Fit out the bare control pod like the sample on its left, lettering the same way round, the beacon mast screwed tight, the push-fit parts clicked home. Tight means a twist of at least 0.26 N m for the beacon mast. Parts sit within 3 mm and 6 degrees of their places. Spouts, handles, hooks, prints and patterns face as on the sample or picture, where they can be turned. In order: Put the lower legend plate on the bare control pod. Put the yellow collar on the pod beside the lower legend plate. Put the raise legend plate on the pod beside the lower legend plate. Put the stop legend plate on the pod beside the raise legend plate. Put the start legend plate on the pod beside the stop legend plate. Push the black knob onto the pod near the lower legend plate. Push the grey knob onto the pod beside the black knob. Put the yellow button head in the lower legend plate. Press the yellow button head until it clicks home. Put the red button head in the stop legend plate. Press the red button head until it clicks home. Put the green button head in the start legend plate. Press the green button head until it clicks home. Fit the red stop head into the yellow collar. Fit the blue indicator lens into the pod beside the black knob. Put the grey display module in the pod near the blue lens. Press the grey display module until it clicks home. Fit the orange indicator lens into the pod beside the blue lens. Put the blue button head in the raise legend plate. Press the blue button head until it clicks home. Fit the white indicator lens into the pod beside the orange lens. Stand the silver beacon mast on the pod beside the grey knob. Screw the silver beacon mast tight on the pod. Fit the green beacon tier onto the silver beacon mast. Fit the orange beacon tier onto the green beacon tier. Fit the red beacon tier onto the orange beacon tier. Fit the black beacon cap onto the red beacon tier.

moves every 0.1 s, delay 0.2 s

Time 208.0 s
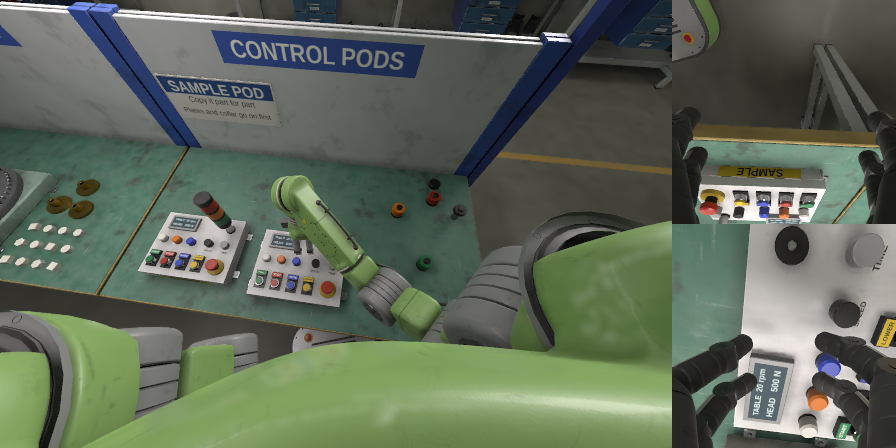C562 R479663326499600500507500400049t518468646i518532646m482532646r482468647e529627275 L355661239503595532400500510126t518574647i518426647m482426647r482574647e425624233 E490562

R566501517500498499500
R567501517500497499500
R567501517
R566501517501498499500
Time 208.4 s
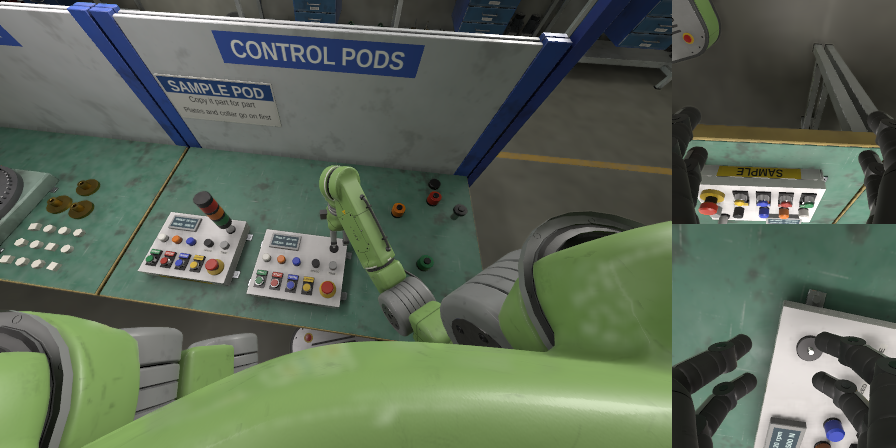C562 R506663333499600499510499401049t518467646i518532646m482532646r482468647e540626270 L355661239503595532400500510126t518574647i518426647m482426647r482574647e425624233 E490562

R566501517501498499500
R567501516500497499500
R567501517
R566501517500498499500
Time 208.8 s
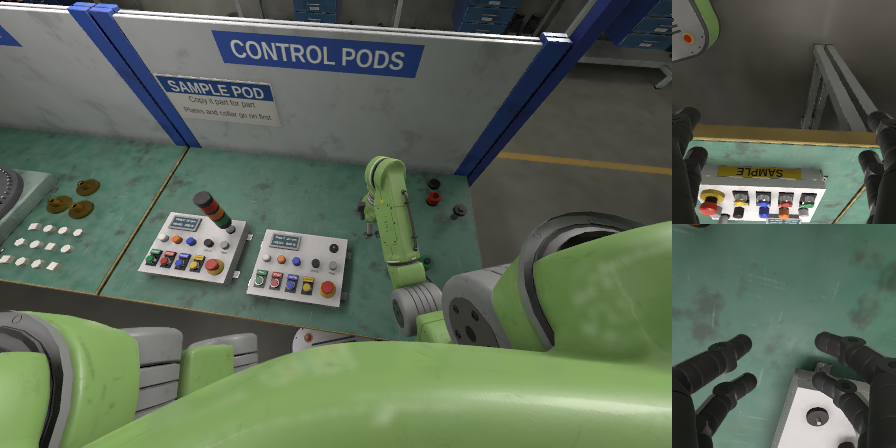C562 R532664340499600500513500401049t518467646i518532646m482532646r482468647e546625268 L355661239503595532400500510126t518574647i518426647m482426647r482574647e425624233 E490562

R567501518501498499500
R567501517501497499500
R567501517
R567501517500498499500
